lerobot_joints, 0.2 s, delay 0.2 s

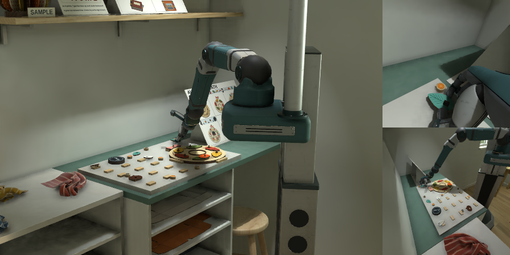R joints 64 79 66 -10 42, 406 -639 29, 47 -5 -88, -11 -99 0, 15, tips 17 26 106, 17 67 108, 6 44 65. Torso joints 767. Base. Camera 65 1711 676, 11 -97 -24, -99 -12 0
{"j1.pos": 64.2, "j2.pos": 79.2, "j3.pos": 66.3, "j4.pos": -10.4, "j5.pos": 41.6, "grip.pos": 16, "thumb_x.pos": 17.2, "thumb_y.pos": 25.6, "thumb_z.pos": 106.3, "index_x.pos": 17.2, "index_y.pos": 67.3, "index_z.pos": 107.9, "middle_x.pos": 6.4, "middle_y.pos": 44.5, "middle_z.pos": 65.2, "t1.pos": 767.2, "forward.pos": 0.0, "left.pos": 0.0, "turn_left.pos": 0.0}

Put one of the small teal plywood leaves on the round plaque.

{"j1.pos": 64.2, "j2.pos": 77.7, "j3.pos": 67.5, "j4.pos": -10.1, "j5.pos": 41.5, "grip.pos": 13, "thumb_x.pos": 17.1, "thumb_y.pos": 26.8, "thumb_z.pos": 105.4, "index_x.pos": 17.2, "index_y.pos": 64.3, "index_z.pos": 106.8, "middle_x.pos": 6.4, "middle_y.pos": 44.3, "middle_z.pos": 67.1, "t1.pos": 767.2, "forward.pos": 0.0, "left.pos": 0.0, "turn_left.pos": 0.0}
